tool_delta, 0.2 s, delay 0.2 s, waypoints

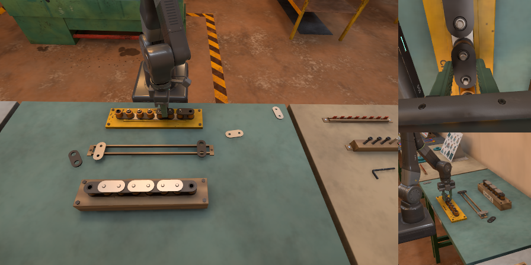R -107 570 529, 0 100 0, 3 0 -100, 33. Base. Camera 626, 4 80 60, 100 -5 0

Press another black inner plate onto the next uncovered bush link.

R500500496500500502490 B500500500
